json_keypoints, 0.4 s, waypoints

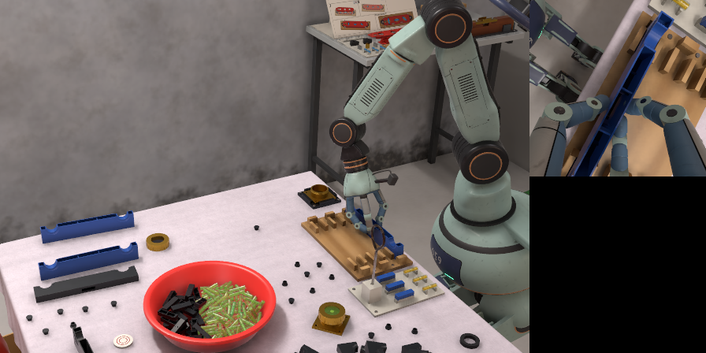R 261 -2 36, -12 40 -91, 99 14 -7, 16, tips 0 -19 147, 11 9 145, -11 10 145. Base. Camera 1081 1427 1068, -31 -82 -48, -94 34 1
{"arm": {"points": [275.5, -51.0, 145.0, 242.7, -5.1, 37.6, 278.6, 0.1, 35.0], "thumb": [0.0, -18.9, 146.7], "index": [11.4, 9.5, 144.7], "middle": [-11.1, 9.7, 144.5]}, "base": [0.0, 0.0, 0.000]}

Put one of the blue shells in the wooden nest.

{"arm": {"points": [275.3, -51.2, 144.9, 238.0, -6.0, 37.8, 283.4, 0.6, 34.6], "thumb": [0.0, -24.9, 146.9], "index": [16.7, 12.3, 144.7], "middle": [-16.2, 12.5, 144.5]}}
